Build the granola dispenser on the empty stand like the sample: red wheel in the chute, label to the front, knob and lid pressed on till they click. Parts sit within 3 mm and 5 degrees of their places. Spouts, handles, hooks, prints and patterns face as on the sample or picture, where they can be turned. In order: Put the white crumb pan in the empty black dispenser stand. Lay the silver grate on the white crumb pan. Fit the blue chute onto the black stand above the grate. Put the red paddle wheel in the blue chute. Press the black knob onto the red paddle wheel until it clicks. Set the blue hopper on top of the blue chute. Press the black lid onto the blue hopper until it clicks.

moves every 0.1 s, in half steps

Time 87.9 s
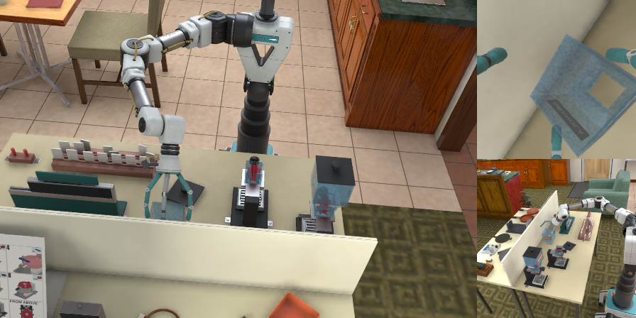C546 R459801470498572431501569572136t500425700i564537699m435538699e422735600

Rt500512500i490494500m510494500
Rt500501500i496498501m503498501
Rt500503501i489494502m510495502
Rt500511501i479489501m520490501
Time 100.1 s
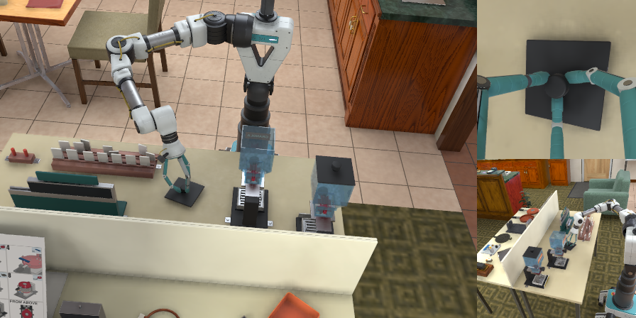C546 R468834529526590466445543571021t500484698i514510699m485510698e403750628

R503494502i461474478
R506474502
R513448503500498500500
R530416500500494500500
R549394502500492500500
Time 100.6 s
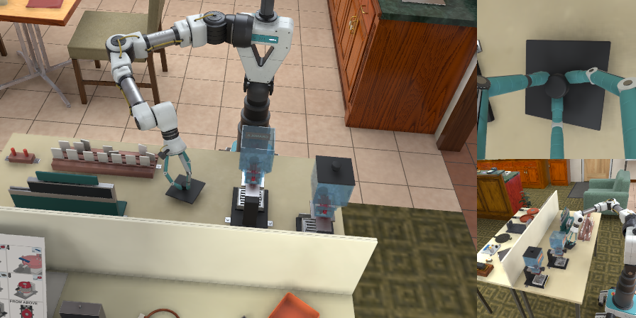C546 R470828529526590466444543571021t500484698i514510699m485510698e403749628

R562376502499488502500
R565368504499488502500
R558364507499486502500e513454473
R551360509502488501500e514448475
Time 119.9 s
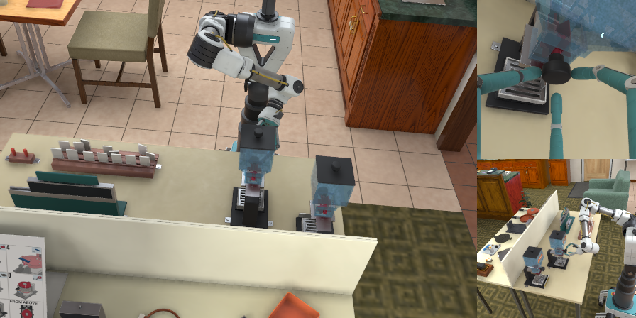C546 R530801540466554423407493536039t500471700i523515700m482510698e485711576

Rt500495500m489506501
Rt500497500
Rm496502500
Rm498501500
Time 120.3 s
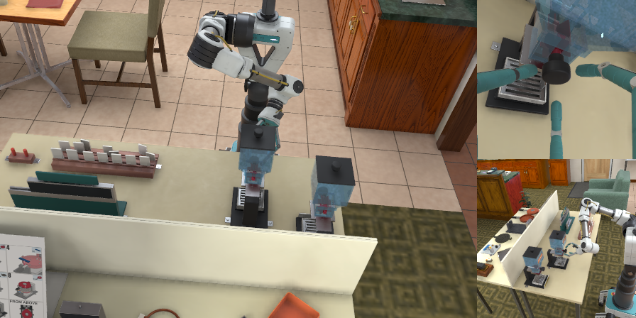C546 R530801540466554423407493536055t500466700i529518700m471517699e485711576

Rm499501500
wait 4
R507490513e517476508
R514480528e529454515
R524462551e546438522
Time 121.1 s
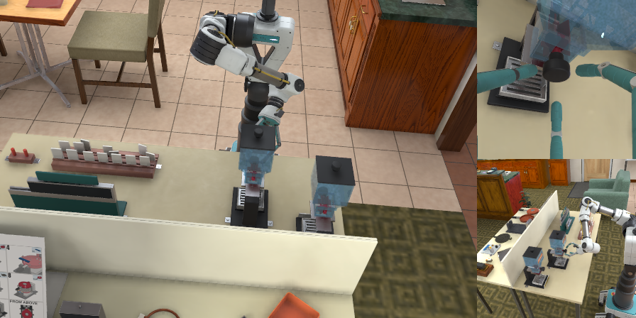C546 R531800541466554423407493536055t500466700i529518700m471517699e487708577

R532450567e551428529
R535432580504500495500e540408543
R532418583507500488500e519402555
R527416576509500482500e482414549
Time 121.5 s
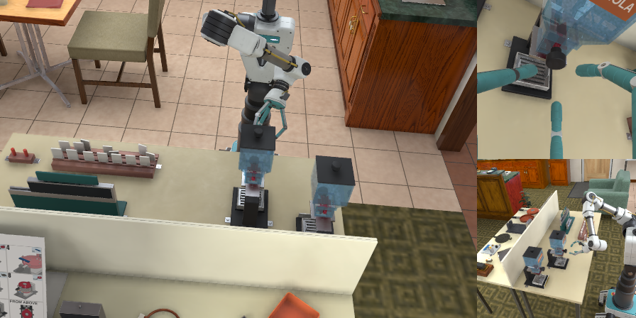C546 R537788555469557424407497536055t500466700i529518700m471517699e495694583

R520426563507500480500
R511452539505500486500
hold
hold
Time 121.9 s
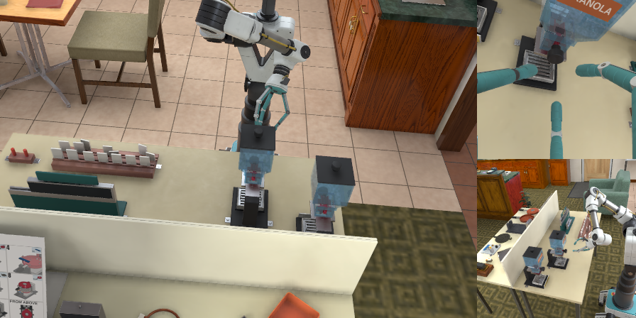C546 R539781561473561425407503536055t500466700i529518700m471517699e491686588

R503496502
hold
R503498502
hold
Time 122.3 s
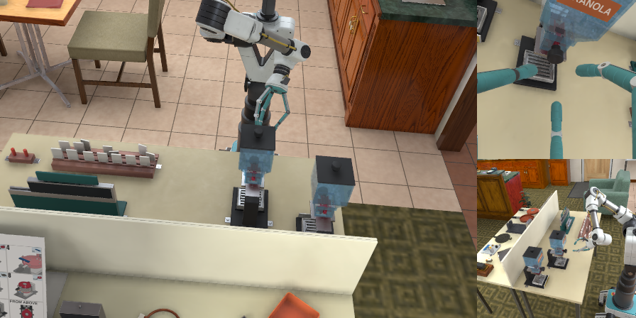C546 R539781561473561425407503536055t500466700i529518700m471517699e491686588

hold
hold
hold
hold
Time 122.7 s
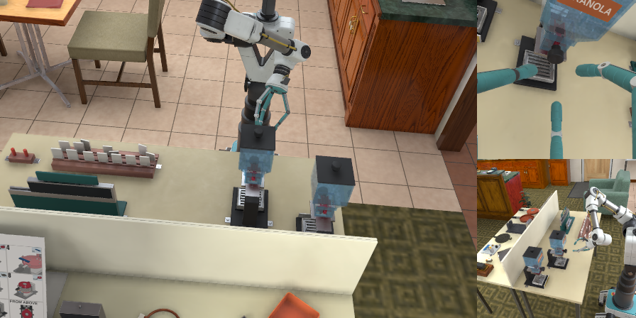C546 R539781561473561425407503536055t500466700i529518700m471517699e491686588

done
